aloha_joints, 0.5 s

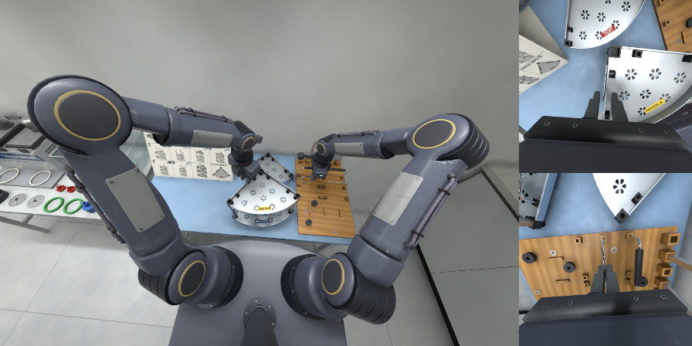R joints 13 46 15 98 -45 46 -58, 490 -210 94, 0 1 -100, 100 1 0, 3. L joints -14 29 11 112 -29 52 10, 388 86 211, -1 0 -100, -58 -82 1, 20. Torso joints 524. Base. Camera 44 5 785, 55 4 -84, 8 -100 0
[-0.252, 0.503, 0.192, 1.963, -0.515, 0.914, 0.182, 0.18, 0.222, 0.809, 0.261, 1.706, -0.790, 0.797, -1.009, 0.03, 0.524, 0.000, 0.000, 0.000]

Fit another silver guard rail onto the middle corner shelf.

[-0.032, 0.242, 0.145, 2.067, -0.459, 0.961, -0.122, 0.18, 0.120, 0.597, 0.400, 1.723, -0.661, 1.054, -1.114, 0.00, 0.524, 0.000, 0.000, 0.000]
